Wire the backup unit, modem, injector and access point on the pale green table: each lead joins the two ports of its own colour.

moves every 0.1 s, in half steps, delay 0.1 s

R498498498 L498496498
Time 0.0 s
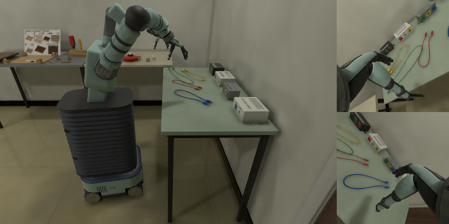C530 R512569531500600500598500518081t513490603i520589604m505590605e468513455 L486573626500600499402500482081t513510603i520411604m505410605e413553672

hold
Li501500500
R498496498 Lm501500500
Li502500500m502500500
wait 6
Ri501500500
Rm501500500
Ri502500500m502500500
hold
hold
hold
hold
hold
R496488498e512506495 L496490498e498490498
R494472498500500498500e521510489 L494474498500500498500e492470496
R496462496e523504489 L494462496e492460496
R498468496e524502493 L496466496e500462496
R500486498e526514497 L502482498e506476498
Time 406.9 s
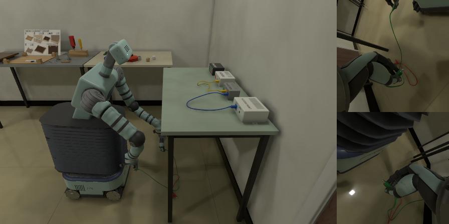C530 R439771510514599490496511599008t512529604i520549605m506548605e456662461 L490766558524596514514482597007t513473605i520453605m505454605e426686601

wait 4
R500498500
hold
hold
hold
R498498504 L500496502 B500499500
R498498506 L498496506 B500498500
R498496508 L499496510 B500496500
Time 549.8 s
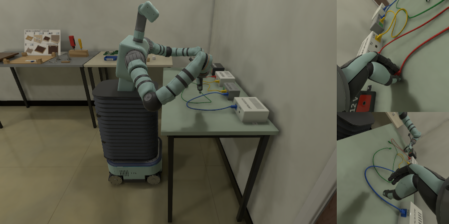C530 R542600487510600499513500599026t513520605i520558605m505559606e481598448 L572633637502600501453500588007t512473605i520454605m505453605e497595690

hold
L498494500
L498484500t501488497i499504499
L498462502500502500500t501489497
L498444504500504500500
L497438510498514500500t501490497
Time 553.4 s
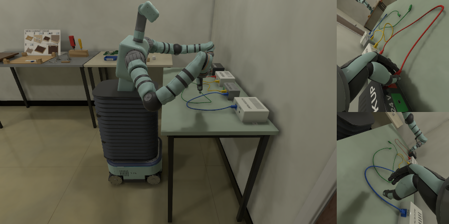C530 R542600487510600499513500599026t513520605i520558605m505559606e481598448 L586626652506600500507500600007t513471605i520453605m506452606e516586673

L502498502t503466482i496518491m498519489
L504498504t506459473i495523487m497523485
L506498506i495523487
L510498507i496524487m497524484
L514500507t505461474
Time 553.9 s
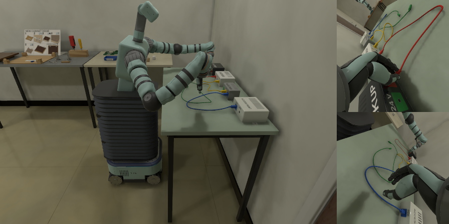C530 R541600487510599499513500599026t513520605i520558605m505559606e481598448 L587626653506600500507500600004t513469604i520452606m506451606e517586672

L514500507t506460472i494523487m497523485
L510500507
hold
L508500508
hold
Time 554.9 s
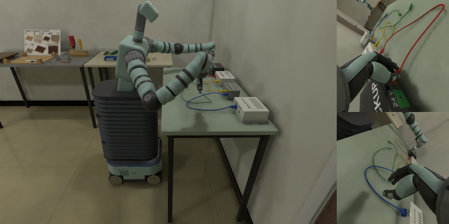C530 R542601487510599499513500599026t513520605i520558605m505559606e481598448 L588626653506600499507500600004t515467603i522450606m506449606e519584669

L496498502t501478489i494515494m498517492
L494498502t501478490
L494498502t500479491i495514495m495515493
Lt501480492
Lt502480492m498515493
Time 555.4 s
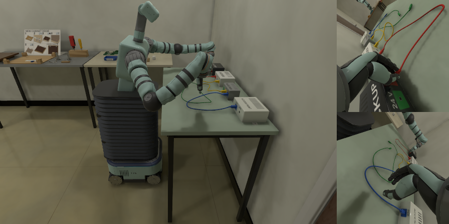C530 R542600487510600499513500599026t513520605i520558605m505559606e481598448 L588626653506600500507500600005t513468604i521451606m505450606e518585671

Lt502480492i497513495
Lt501485494i497509496m500510495
Lt500494498i499503499m501503499
Lt500500499i500499500m500499500
Lt500501500i500499500m500499500
Lt500502500i500498500m499499500
Lt500502500m500498499
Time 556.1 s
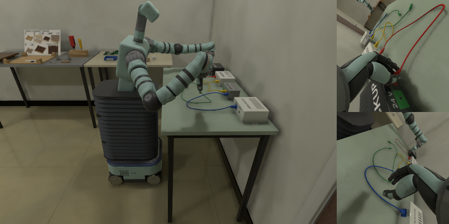C530 R542601487510600499513500599026t513520605i520558605m505559606e481598448 L588626653506600500507500600009t513470604i522449606m504448607e518585671

Lt500506500i500494499m500495499
Lt500509500i500490498m501491498
Li498491499m501493499
Li498496499m501497499
Li499500500
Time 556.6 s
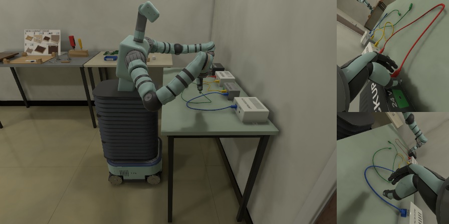C530 R542601487510600499513500599026t513520605i520558605m505559606e481598448 L588626653506600500507500600026t513479604i521440605m505440605e517585671

L496488500
L492476500m500501500
L482454499
L472434500
L460424500
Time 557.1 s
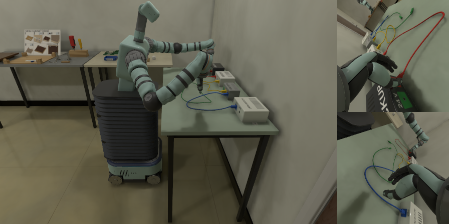C530 R542601487510600499513500599026t513520605i520558605m505559606e481598448 L586619653506600500506500600027t513480604i520441605m505441605e516584674

L456426498
L464444500
L476464501
L488484501
hold
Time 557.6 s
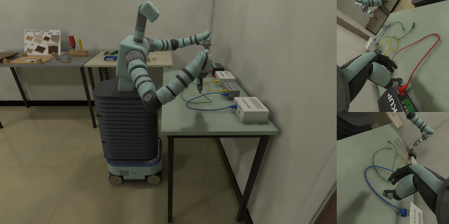C530 R542600487510600499513500599026t513520605i520558605m505559606e481598448 L577604653507600500507500600026t513480604i520441605m505441605e510578683

L498498500
hold
B500499500
B499490500
B498475500
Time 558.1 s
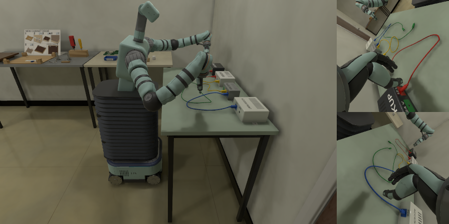C530 R542600487510600498513500599026t513520605i520558605m505559606e481598447 L577605653506600499507500600026t513480604i520441605m505441605e509578683

B496463500
B496459499
L495492490 B497464499
B498478499
hold
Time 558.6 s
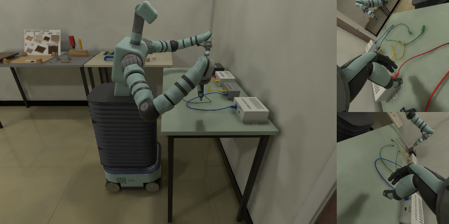C530 R540601466510600500513499599026t513520605i520558605m505559606e479598429 L576603631506600501507499600026t513480604i520441605m505441605e508578665

hold
hold
hold
hold
hold
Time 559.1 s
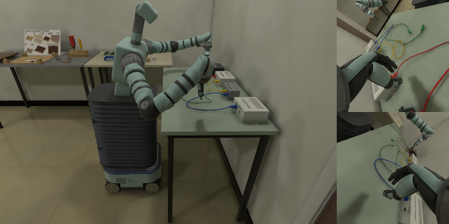C530 R540600468510600498513500599026t513520605i520558605m505559606e479598428 L576605633506600499507500600026t513480604i520441605m505441605e508578664

hold
hold
hold
L496492492502508496500
L491482474507526486500e508490494
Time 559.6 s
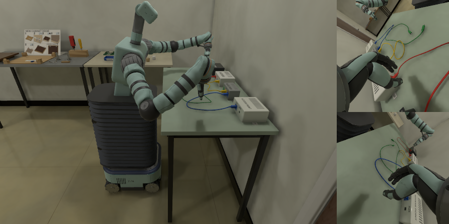C530 R540600468510600499513500599026t513520605i520558605m505559606e479598428 L576604633507600500508500600026t513480604i520441605m505441605e508578664

L483470451515552473500e510476493
L470460430522578463500e512466491
L455460416526600456500e512458491
L437466407528620456500e510452491
L415476409530634462500e509448489
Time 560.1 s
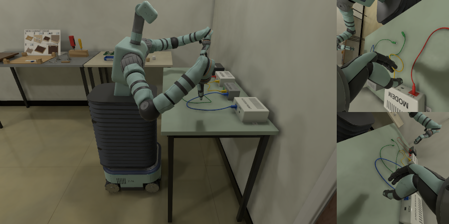C530 R540601467510600499513500599026t513520605i520558605m505559606e479598428 L569596615539592501565471570026t513480604i520441605m505441605e509571663

L397490418530638470500e504446492
L384504436529638480500e500448494
L379514457526630491500e498454494
L387520478524614501500e496460496
L403520493520592505500e496468496
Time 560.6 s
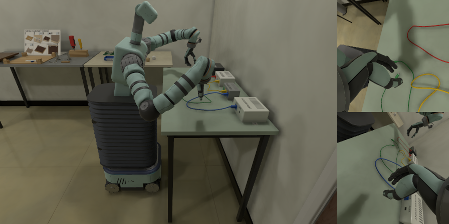C530 R540601467510600499513500599026t513520605i520558605m505559606e479598428 L540596596540586468574449455026t513480604i520441605m505441605e509557662

L426514502514568507500e496476496
L454508505510540505500e498484498
L480502503504516504500
hold
hold
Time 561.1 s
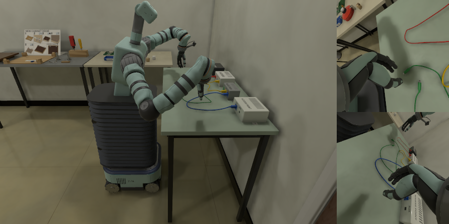C530 R540601467510600499513500599026t513520605i520558605m505559606e479598428 L526600596521591464548458423026t513480604i520441605m505441605e508550661

hold
L496508500504500504500
L496522498512500507500
L496544494523500513500
L493562490531500518500
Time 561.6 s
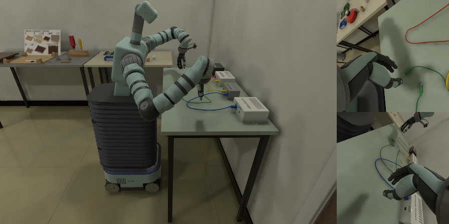C530 R540600467510600499513500599026t513520605i520558605m505559606e479598428 L526604596517594470550466421026t513480604i520441605m505441605e510551659

L491570490533500522500
L490568493533500520500
L492550494525500515500
L494528496515500509500
L496512500506500504500
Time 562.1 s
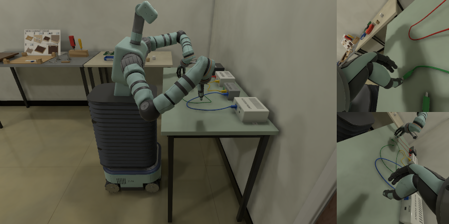C530 R540601467510600499513500599026t513520605i520558605m505559606e479598428 L523621594499600497553498415026t513480604i520441605m505441605e522556642

hold
hold
hold
L500504504t500497500i500504500m500503500
L502510508500502500500i499501500m500501500
L507520512500504500500t500499500m500501500
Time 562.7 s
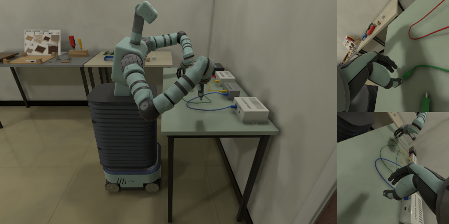C530 R540601467510600499513500599026t513520605i520558605m505559606e479598428 L523623594499600499553500415026t513480604i520441605m505442605e523558641

L511530513
L509530514500502500500t500496499i500502500m500503499
L505526510500504500500t499501500i501500500m500499500
L502520506t500497500m500501500
L500514502t500494499i500502500m500503500
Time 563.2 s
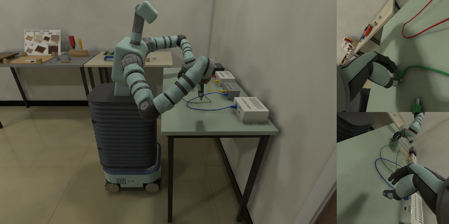C530 R540601467510600499513500599026t513520605i520558605m505559606e479598428 L526631597498600499551501414020t513476604i520443605m505444605e523564642

L498508502t501490498i499504500m500505499
L498504502t500502500i500501500m500501500
Li500501500
Lm500498501
L498502500498500500500t499499501i500503501m500504501
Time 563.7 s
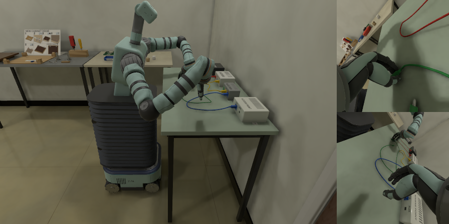C530 R540601467510600499513500599026t513520605i520558605m505559606e479598428 L526633597498600500550501414017t513474603i520444605m505446605e523566642

hold
Li500504500m500505500
Lt500496500i500507499m500506499
Lt500496500i500507499m500506499
Lt501500500m500501500
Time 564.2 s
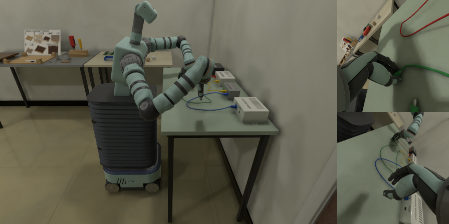C530 R540601467510600499513500599026t513520605i520558605m505559606e479598428 L526633597498600499551500414013t512473605i521445606m505450605e523566642

L498504502t500501500i499505500
Lt500499500i499500500m500501499
Lt501495499i499501500m500504499
Lt501490497i499502499m500505498
Lt502488496i499504498m500506497
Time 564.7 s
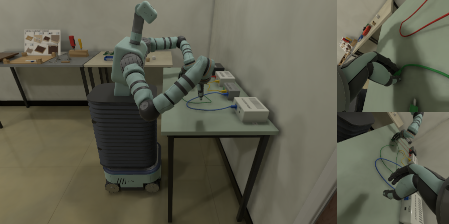C530 R540601467510600499513500599026t513520605i520558605m505559606e479598428 L526633597498600499550500414009t512472604i520451605m505451605e523566642

hold
hold
Lt501490497m499506498
hold
hold
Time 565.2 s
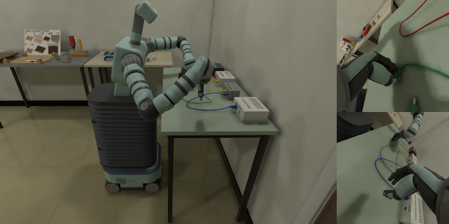C530 R540601467510600499513500599026t513520605i520558605m505559606e479598428 L526633597498600499550500414007t513471604i520451605m506451605e523566642

L496494504498500498500
L496480504494500496500t501491497m500505498
L498458502485498491500t500491498i500503499
L500442498479494487500t500494499i500502500m500504499
L506442494475482483500
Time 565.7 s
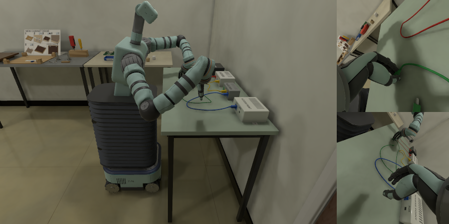C530 R540601467510600499513500599026t513520605i520558605m505559606e479598428 L526629597502600493551493414007t513471604i520451605m505452605e521564646

L513452485473468481500
L523468477475456481500m500504498
L530484470479446479500
L530492464483442479500
L530494462485442479500t500493498
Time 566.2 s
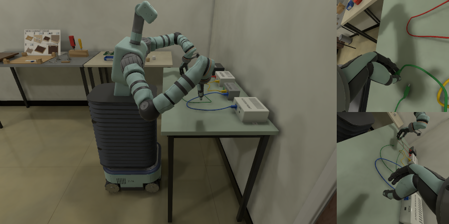C530 R540601467510600499513500599026t513520605i520558605m505559606e479598428 L532618591526593476572464440008t513472605i520451605m506452606e516561654

L530494462489442479500t500492497
L530494462493442480500i500503499m499505498
L530494462495442484500
L532494462497442488500
L534492460500442492500t499492498
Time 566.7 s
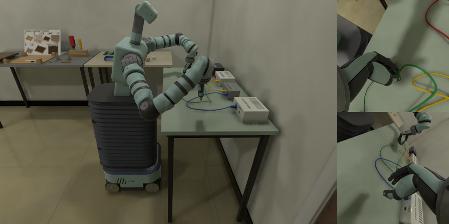C530 R540601467510600499513500599026t513520605i520558605m505559606e479598428 L542617581553585491584447489008t513471604i520451605m505451606e520561648

L534492460500442496500
L534492462498442502500
L536492462496442506500
L536492464494442508500
L536492464491442511500
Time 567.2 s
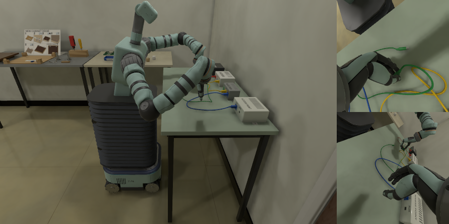C530 R540601467510600499513500599026t513520605i520558605m505559606e479598428 L553615570549584522576446536008t512471604i520451605m505452606e525558634

L538490464487444515500
L538492466481444517500
L538492468477442515500
L538492468473442514500
L538492468467442512500e502518498
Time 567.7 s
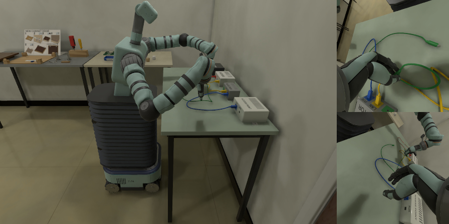C530 R540601467510600499513500599026t513520605i520558605m505559606e479598428 L563614560520593530550464578008t512471605i520451605m505451606e528559624

L536494470465444510500
L539502476466448506500
L541512482470456504500
L537526488478470501500
L532534494486484499500
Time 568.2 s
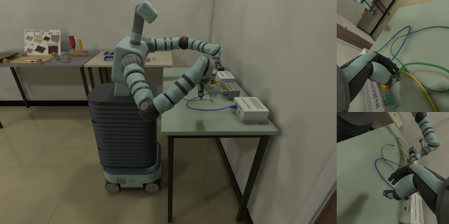C530 R540601467510600499513500599026t513520605i520558605m505559606e479598428 L574615551502600506506494600008t512471605i520451605m505451606e528565625

L522526499
L512516501
L504506502
L498500504
hold
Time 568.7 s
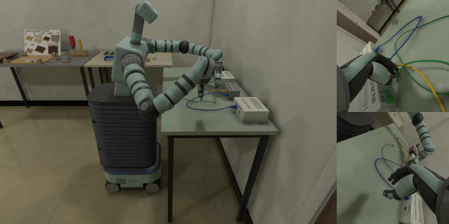C530 R540601467510600499513500599026t513520605i520558605m505559606e479598428 L580621549501600500499500600008t512471605i520451605m505451606e529571623

hold
hold
hold
hold
hold
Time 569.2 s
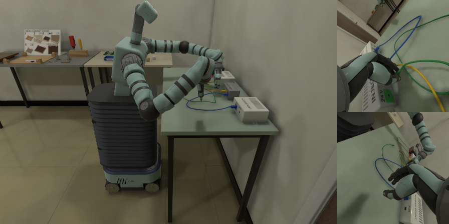C530 R540601467510600499513500599026t513520605i520558605m505559606e479598428 L580622550502600500499500600008t512471605i520451605m505451606e528571623

hold
hold
hold
hold
hold
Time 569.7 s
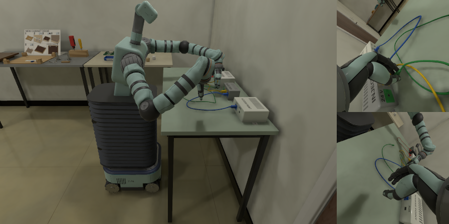C530 R540601467510600499513500599026t513520605i520558605m505559606e479598428 L580621550502600500499500600008t512471605i520451605m505451606e528571623

hold
hold
hold
hold
hold
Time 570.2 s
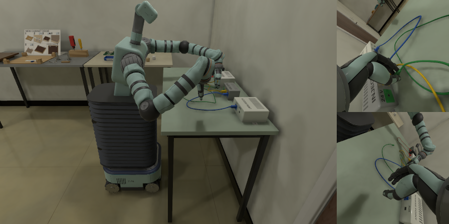C530 R540601467510600499513500599026t513520605i520558605m505559606e479598428 L580621550502600500499500600008t512471605i520451605m505451606e528571623

hold
hold
hold
L500500504t499491497i499503499
L504504508500502498500t500490496i499504498m500506497
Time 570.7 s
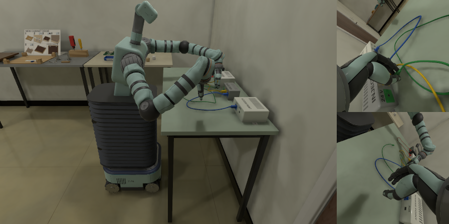C530 R540601467510600499513500599026t513520605i520558605m505559606e479598428 L580621550502600500499500600008t512471605i520451605m505451606e528571623

L511508513500508496500t500489496i499505498m500507497
L517512519500510496500
L517514519498508496500t500489497i499504499
L513512515500508498500
L509504510500504498500
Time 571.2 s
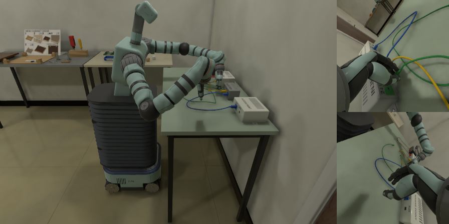C530 R540601467510600499513500599026t513520605i520558605m505559606e479598428 L584625553504600500505500600007t512471604i520452605m505452606e528575621

L506498504500502498500
L508496504
L510496503
L508496502
L506496504
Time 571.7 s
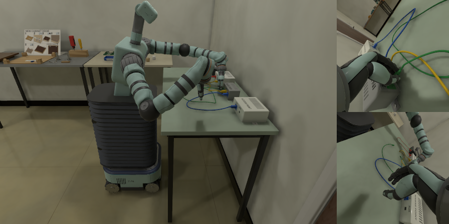C530 R540601467510600499513500599026t513520605i520558605m505559606e479598428 L587626554505600500508500600007t512471604i520451605m505452606e529576617

hold
hold
L502498506t499486495i498508497m499509496
L504498506t501473487i497515494m499516492
L508500508t504461475i495522489m498522486
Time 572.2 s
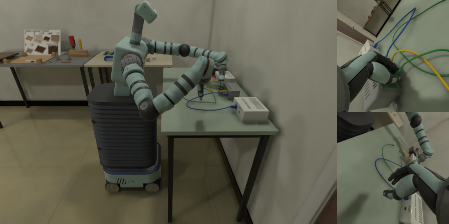C530 R540601467510599499513500599026t513520605i520558605m505559606e479598428 L588626554505600500508500600007t513470604i520451605m505451606e529576616

L511500509t504460473i495523488m499523485
L513500511m501524485
L515500513t503463475
L515500513t505462473m498523485
L515500513m498524484
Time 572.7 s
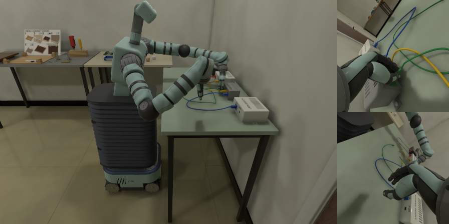C530 R539600467510599499513500599026t513520605i520558605m505559606e479598428 L589626555505600499509500600004t515466603i522450606m505451606e529576613

hold
hold
hold
hold
L511498513
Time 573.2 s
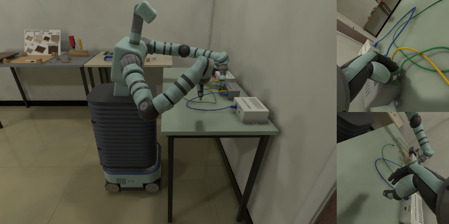C530 R540600467510599499513500599026t513520605i520558605m505559606e479598428 L589626555505600499509500600004t517464602i523447606m506449607e529577612

L513498515
L515498515
L515498515
L515500515t502467476
hold
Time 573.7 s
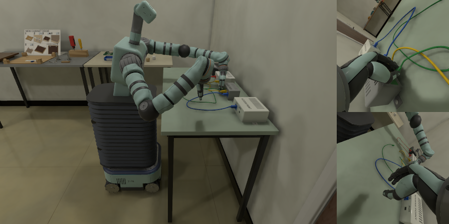C530 R539600467510599499513500599026t513520605i520558605m505559606e479598428 L590626555505600499509500600003t518462602i523446607m506448607e529577612

hold
hold
hold
L509500512t501473482i493525489m497525486
L507498510t500478487i494522491m498522488
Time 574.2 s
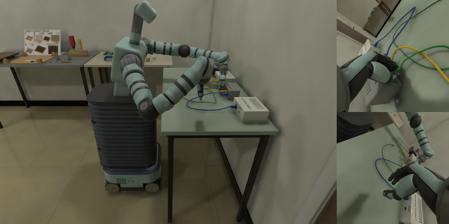C530 R540600467510599499513500599026t513520605i520558605m505559606e479598428 L590626556505600499509500600003t518462602i523446607m506447607e529577611

L502498506t499481489i494520492m498521489
L498498504t499483491i494518493m498519490
L494498504t498483492i492515495m500517492
L496496502t499485493i495515495
Li496514495m502516492
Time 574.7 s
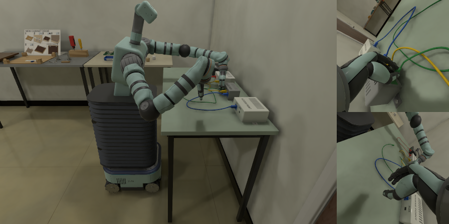C530 R540601467510600499513500599026t513520605i520558605m505559606e479598428 L589626555505600500508500600005t515464602i522447606m504448607e529576614

L498498504t501485493m499515493
Li497513496m499514494
Lt501485494i497512496
Lt501489495i498509497m500511495
Lt500496499i499503499m499504499
Lt499500500i500499500m499500500
Lt500501500m499499500
